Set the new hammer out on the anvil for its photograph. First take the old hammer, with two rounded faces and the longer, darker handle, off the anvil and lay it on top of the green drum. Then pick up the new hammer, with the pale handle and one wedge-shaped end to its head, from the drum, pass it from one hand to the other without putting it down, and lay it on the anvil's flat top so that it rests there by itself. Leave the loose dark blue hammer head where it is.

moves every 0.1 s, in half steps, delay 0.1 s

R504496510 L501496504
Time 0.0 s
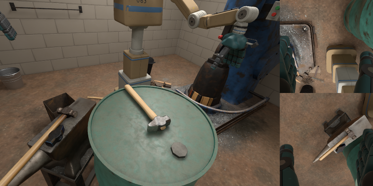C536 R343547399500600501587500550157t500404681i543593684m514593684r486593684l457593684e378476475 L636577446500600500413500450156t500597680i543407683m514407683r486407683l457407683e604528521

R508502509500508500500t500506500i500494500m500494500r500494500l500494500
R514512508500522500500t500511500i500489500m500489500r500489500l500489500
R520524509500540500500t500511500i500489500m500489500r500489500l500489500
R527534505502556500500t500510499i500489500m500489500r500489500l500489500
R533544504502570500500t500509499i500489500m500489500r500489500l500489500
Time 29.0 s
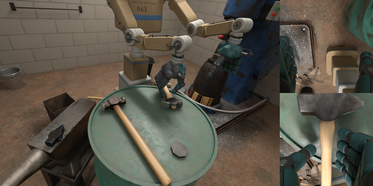C536 R551611413496600503401497489049t500462680i543536684m514536684r486536684l457536684e496555472 L636590446500600500413500450156t500597680i543407683m514407683r486407683l457407683e604542521

R496484501t500496500i500503500m500503500r500503500l500503500 L490496502494510503500t500494500i500506500m500506500r500506500l500506500
R496470501 L484496499489522506500t500489500i500511500m500511500r500511500l500511500
R496456503 L477496498483534507500t500488500i500512500m500512500r500512500l500512500
R498446502498496500500 L473496496475544510500t500490500i500511500m500511500r500511500l500511500
R500438488486478498500 L467498497469552511500t500490499i500511500m500511500r500511500l500511500
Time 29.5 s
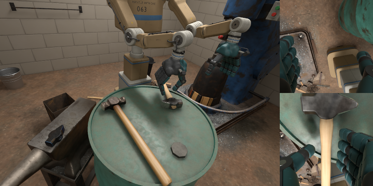C536 R551603413497600502401497488055t500459680i543539684m514539684r486539684l457539684e496554471 L632590445493599488404490474141t500585681i543419684m514419684r486419684l457419684e605547527

R502438473469456499500 L463498498467556510500t500490500i500511500m500511500r500511500l500511500
R492448463464440504500 L459496499465556510500t500490500i500511500m500511500r500511500l500511500
R482458454465430510500 L457496499463556510500t500490500i500511500m500511500r500511500l500511500
R474466454466426516500 L455496500461554509500t500490500i500511500m500511500r500511500l500511500
R466466455469424521500 L455496500461554507500t500490500i500511500m500511500r500511500l500511500
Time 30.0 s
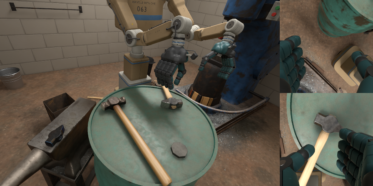C536 R548589402500596471423481439055t500458680i543539684m514539684r486539684l457539684e496558476 L621589444472590466407483531112t500573681i543435684m514435684r486435684l457435684e607555539

R463466460470426525500 L454496504458554505500t500490500i500511500m500511500r500511500l500511500
R461466460469428530500 L454496504456552505500t500490500i500511500m500511500r500511500l500511500
R462466466469430534500 L452494506456552505500t500490500i500511500m500511500r500511500l500511500
R462464468470432536500 L450494506456550505500t500490500i500512500m500512500r500512500l500512500
R460464470470434538500 L450494506452548504500t500490500i500510500m500510500r500510500l500510500
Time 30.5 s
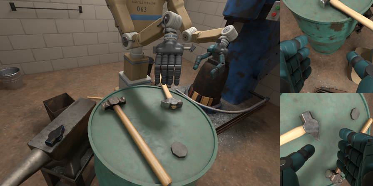C536 R539580391503584446488447416055t500458680i543539684m514539684r486539684l457539684e489564481 L608588444447571453436502576084t500560681i543451684m514451684r486451684l457451684e607560549

R459464475468436540500 L448494507450546504500t500489500i500505500m500505500r500505500l500505500
R462462478467438544500 L449494509450546504500t500489500i500503500m500503500r500503500l500503500
R462462480465440546500 L447494511450544502500t500500499
R463462484463442547500 L447494511448542503500t500495499i500505499m500505499r500505499l500505499
R463464486464444549500 L445494509446540503500t500498500i500501500m500501500r500501500l500501500
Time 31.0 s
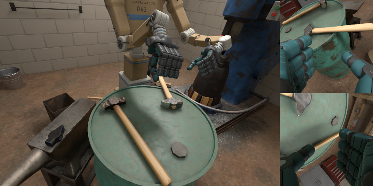C536 R529570384510567426557435449055t500458680i543539684m514539684r486539684l457539684e480571488 L594587447424545453471542586069t500552681i543457684m514457684r486457684l457457684e604563551

R466464490462448551500 L445492511445540501500t500495500
R466462492460450551500 L443492512443538502500t500499500i500499500m500499500r500499500l500499500
R469462495460452551500 L445490511444536504500t500492498i500503499m500503499r500503499l500503499
R469462495458454554500 L445492513444534504500t500498500i500499500m500499500r500499500l500499500
R471464497456456554500 L443490514441534502500t500496500i500501500m500501500r500501500l500501500
